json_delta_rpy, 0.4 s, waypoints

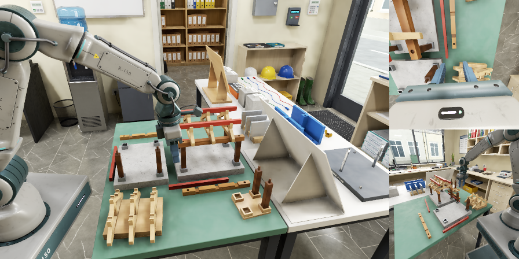R 497 193 179, 8 2 -100, 30 -96 0, 42. Base. Camera 606 -452 637, -6 87 -49, 100 7 0

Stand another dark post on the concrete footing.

{"arm": {"position": {"x": 163.2, "y": -0.4, "z": 5.5}, "rotation": {"roll": 2.1, "pitch": -5.7, "yaw": 1.3}}}
